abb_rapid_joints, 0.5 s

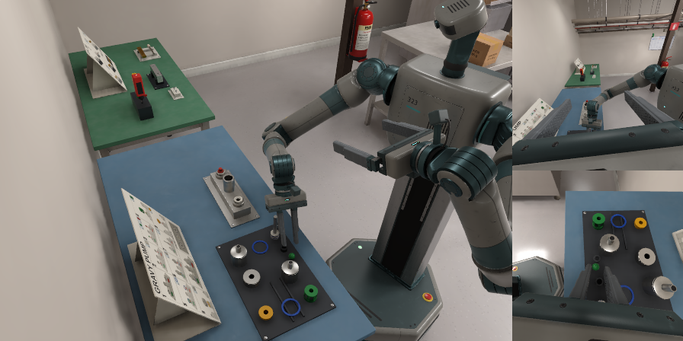R joints 37 37 -42 115 -121 85 -8, 576 -131 72, 22 42 -88, 89 -46 0, 31. L joints 74 24 -24 95 -60 88 -20, 547 38 577, -24 -92 -31, -97 22 9, 128. Torso joints 799. Base. Camera 1185 405 1076, -50 -57 -65, -75 66 -1
T_ROB_R: MoveAbsJ [36.8,36.6,-41.8,115.3,-120.8,84.9,-8.4], vmax, fine, tool0;
T_ROB_R: g_MoveTo 30.5;
T_ROB_L: MoveAbsJ [74.2,23.8,-24.1,94.8,-59.9,88.1,-19.9], vmax, fine, tool0;
T_ROB_L: g_MoveTo 128.0;
Set_torso [799.1];
Set_base [0.0,0.0,0.0];

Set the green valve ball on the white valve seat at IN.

T_ROB_R: MoveAbsJ [36.5,35.1,-43.4,113.3,-121.9,83.5,-10.7], vmax, fine, tool0;
